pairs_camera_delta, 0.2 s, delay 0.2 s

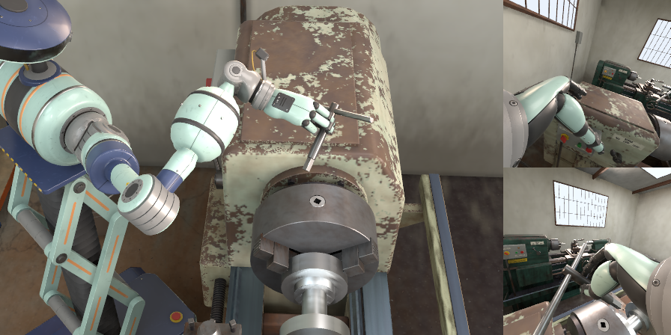R 156 -91 1454, 64 42 64, 61 22 -76, 13, tips 14 32 124, 23 59 125, 6 59 125, -10 43 56. L -283 -489 1748, 47 88 4, -84 46 -28, 96, tips 15 12 123, 21 -106 124, 4 -106 125, -13 -107 122. Camera 1101, -1 -71 -71

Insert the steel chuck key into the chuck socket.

R: position x=-1 y=+23 z=-18 rotation rx=+13.2 ry=-0.4 rz=-10.3 grip=-13 thumb thumb_x=+4 thumb_y=+26 thumb_z=-10 index index_x=-2 index_y=-13 index_z=-5 middle middle_x=+0 middle_y=-13 middle_z=-6 ring ring_x=+0 ring_y=+0 ring_z=+0 | L: position x=-2 y=+0 z=+0 rotation rx=+0.0 ry=+0.1 rz=-0.1
